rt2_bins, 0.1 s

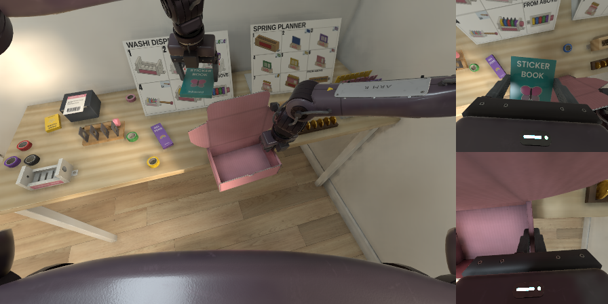R 533 -158 58, 23 8 -97, 32 -95 0, 9. L 629 85 295, 24 -1 -97, -6 -100 0, 89. Base. Head 0 56. Camera 127 -1 639, 56 0 -83, 0 -100 0

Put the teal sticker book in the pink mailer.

0 135 133 128 128 129 127 255 124 137 135 128 128 128 67 128 128 128 128 128
